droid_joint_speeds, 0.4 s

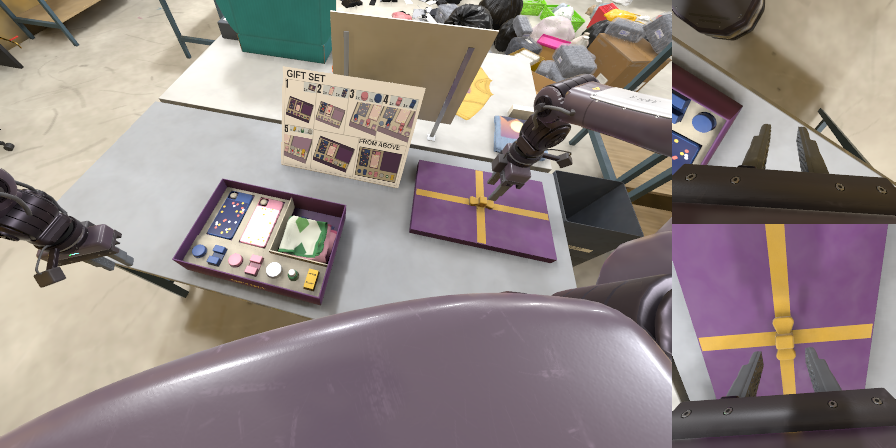R joints 98 71 -124 68 -65 12 27, 447 -568 101, 0 0 -100, -88 47 0, 50. L joints 103 71 -120 96 -72 2 -65, 446 416 137, 0 0 -100, -2 100 0, 30. Torso joints 812. Base. Head -14 60. Camera 120 -17 685, 48 -12 -87, -24 -97 0

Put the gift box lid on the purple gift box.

[-0.24, -0.09, 0.01, -0.13, 0.20, 0.06, 0.02, 0.55, 0.00, 0.00, 0.00, 0.01, 0.00, 0.00, 0.00, 0.72, 0.000, 0.000, 0.000, 0.000, 0.00, 0.00]
